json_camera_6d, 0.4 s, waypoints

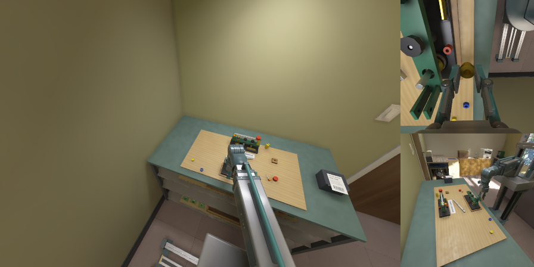R 180 256 834, 0 73 69, -35 64 -68, 25. Base. Camera 844, 0 -73 -69
{"arm": {"position": [0.180, 0.256, 0.834], "rotation": [0.935, 0.241, -0.260, -0.354, 0.642, -0.680], "gripper": 0.025}, "base": [0.000, 0.000, 0.000]}

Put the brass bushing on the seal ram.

{"arm": {"position": [0.199, 0.168, 0.817], "rotation": [0.932, 0.248, -0.265, -0.363, 0.640, -0.677], "gripper": 0.000}, "base": [0.000, 0.000, 0.000]}
